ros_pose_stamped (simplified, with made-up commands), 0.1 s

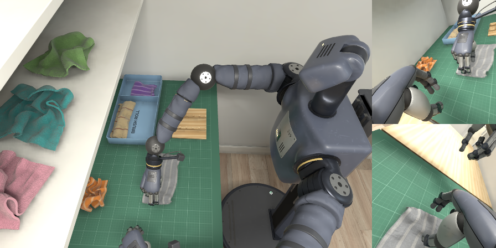R 565 95 823, -1 0 -100, 12 99 -1, 55, tips 15 12 124, 24 82 125, 6 83 125, -10 40 66, -22 39 59. L 580 299 922, -4 -32 -95, -70 69 -21, 23, tips 15 -27 124, 24 -66 125, 6 -66 125, -10 -40 66, -22 -39 60. Base. Camera 427 546 1840, 3 -63 -78, -100 -5 0
right_pose: {position: {x: 0.5647, y: 0.0952, z: 0.8233}, orientation: {x: -0.058, y: -0.998, z: 0.002, w: 0.003}}
right_gripper: {position: 0.0551}
right_thumb: {thumb_x: 0.0150, thumb_y: 0.0123, thumb_z: 0.1244}
right_index: {index_x: 0.0236, index_y: 0.0823, index_z: 0.1254}
right_middle: {middle_x: 0.0062, middle_y: 0.0825, middle_z: 0.1252}
right_ring: {ring_x: -0.0100, ring_y: 0.0401, ring_z: 0.0655}
right_little: {little_x: -0.0215, little_y: 0.0388, little_z: 0.0592}
left_pose: {position: {x: 0.5799, y: 0.2992, z: 0.9217}, orientation: {x: 0.369, y: -0.915, z: 0.144, w: 0.080}}
left_gripper: {position: 0.0234}
left_thumb: {thumb_x: 0.0147, thumb_y: -0.0275, thumb_z: 0.1243}
left_index: {index_x: 0.0237, index_y: -0.0658, index_z: 0.1252}
left_middle: {middle_x: 0.0061, middle_y: -0.0659, middle_z: 0.1252}
left_ring: {ring_x: -0.0100, ring_y: -0.0401, ring_z: 0.0657}
left_little: {little_x: -0.0216, little_y: -0.0388, little_z: 0.0595}
base: {forward: 0.0000, left: 0.0000, turn_left: 0.000}

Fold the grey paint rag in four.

right_pose: {position: {x: 0.5646, y: 0.1033, z: 0.8101}, orientation: {x: -0.045, y: -0.999, z: 0.002, w: -0.001}}
right_gripper: {position: 0.0517}
right_thumb: {thumb_x: 0.0150, thumb_y: 0.0113, thumb_z: 0.1244}
right_index: {index_x: 0.0246, index_y: 0.0823, index_z: 0.1254}
right_middle: {middle_x: 0.0062, middle_y: 0.0815, middle_z: 0.1252}
right_ring: {ring_x: -0.0100, ring_y: 0.0401, ring_z: 0.0665}
right_little: {little_x: -0.0212, little_y: 0.0389, little_z: 0.0592}
left_pose: {position: {x: 0.5799, y: 0.2991, z: 0.9216}, orientation: {x: 0.369, y: -0.915, z: 0.144, w: 0.080}}
left_gripper: {position: 0.0231}
left_thumb: {thumb_x: 0.0148, thumb_y: -0.0274, thumb_z: 0.1243}
left_index: {index_x: 0.0237, index_y: -0.0659, index_z: 0.1251}
left_ring: {ring_x: -0.0100, ring_y: -0.0400, ring_z: 0.0657}
left_little: {little_x: -0.0212, little_y: -0.0389, little_z: 0.0591}
base: {forward: -0.0001, left: 0.0000, turn_left: 0.000}
